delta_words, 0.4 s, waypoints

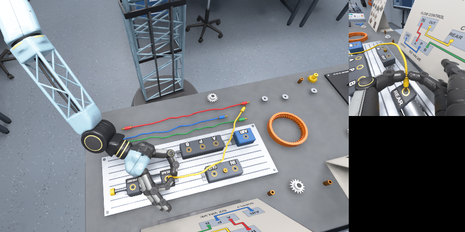R -11 675 158, 83 41 -37, -39 -4 -92, 3, tips 0 -15 158, 30 94 176, 0 11 160, -30 94 176. Base. Camera 781, -1 86 51, 100 2 0

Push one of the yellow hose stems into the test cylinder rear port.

R right 3 down 9 near 1 tipaway 0 close 3t500518488i500501500m500470477r500500500 B500500500
